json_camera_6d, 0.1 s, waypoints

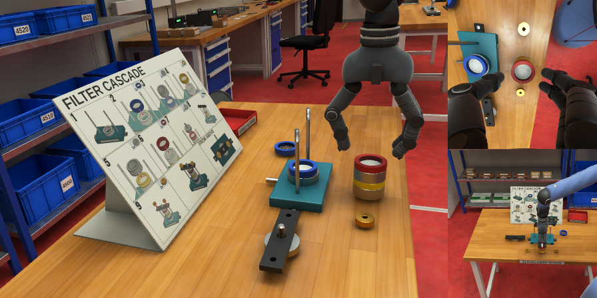R 270 -13 702, 9 91 41, 93 7 -36, 71, tips 0 -48 177, 15 46 178, -15 46 178. Base. Camera 1254, -9 -91 -41
{"arm": {"position": [0.270, -0.013, 0.702], "rotation": [0.354, -0.415, 0.838, 0.931, 0.073, -0.357], "gripper": 0.071, "thumb": [0.000, -0.048, 0.177], "index": [0.015, 0.046, 0.178], "middle": [-0.015, 0.046, 0.178]}, "base": [0.000, 0.000, 0.000]}

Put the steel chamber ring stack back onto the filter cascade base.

{"arm": {"position": [0.272, 0.003, 0.709], "rotation": [0.347, -0.422, 0.838, 0.934, 0.068, -0.352], "gripper": 0.072, "thumb": [0.000, -0.048, 0.177], "index": [0.015, 0.046, 0.178], "middle": [-0.015, 0.046, 0.178]}, "base": [0.000, 0.000, 0.000]}
